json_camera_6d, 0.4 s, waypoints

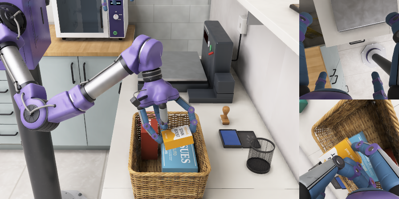R 53 112 1021, 23 95 19, -18 -15 97, 0, tips 0 35 116, 21 0 183, 0 -5 140, -85 0 179. L -149 -543 1777, 36 85 38, 49 17 -85, 195, tips 0 110 179, 110 0 179, 0 -110 179, -110 0 179. Camera 765, 0 -88 -48
{"right": {"position": [0.053, 0.112, 1.021], "rotation": [-0.957, 0.258, -0.132, -0.175, -0.151, 0.973], "gripper": 0.000, "thumb": [0.000, 0.035, 0.116], "index": [0.021, 0.000, 0.183], "middle": [0.000, -0.005, 0.140], "ring": [-0.085, 0.000, 0.179]}, "left": {"position": [-0.149, -0.543, 1.777], "rotation": [0.793, -0.490, 0.361, 0.494, 0.171, -0.852], "gripper": 0.195, "thumb": [0.000, 0.110, 0.179], "index": [0.110, 0.000, 0.179], "middle": [0.000, -0.110, 0.179], "ring": [-0.110, 0.000, 0.179]}}

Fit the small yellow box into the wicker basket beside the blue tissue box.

{"right": {"position": [0.026, 0.135, 0.981], "rotation": [-0.980, 0.180, -0.087, -0.115, -0.154, 0.981], "gripper": 0.000, "thumb": [0.000, 0.035, 0.122], "index": [0.013, 0.000, 0.180], "middle": [0.000, -0.011, 0.132], "ring": [-0.074, 0.000, 0.179]}, "left": {"position": [-0.149, -0.543, 1.778], "rotation": [0.793, -0.491, 0.361, 0.495, 0.174, -0.852], "gripper": 0.195, "thumb": [0.000, 0.110, 0.179], "index": [0.110, 0.000, 0.179], "middle": [0.000, -0.110, 0.179], "ring": [-0.110, 0.000, 0.179]}}
